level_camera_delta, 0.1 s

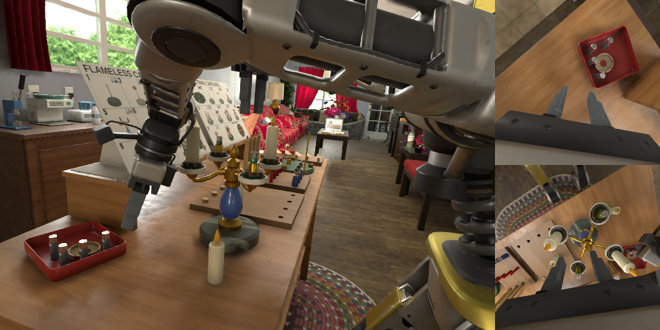R 12 30 648, 0 100 0, -54 0 -84, 46. L -195 226 483, -33 94 -4, -29 -6 96, 38. Base. Camera 340, 2 24 97, 100 -7 0

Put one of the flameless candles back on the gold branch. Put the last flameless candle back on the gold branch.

R495518547501495499500 L538498497503485490505 B500500500
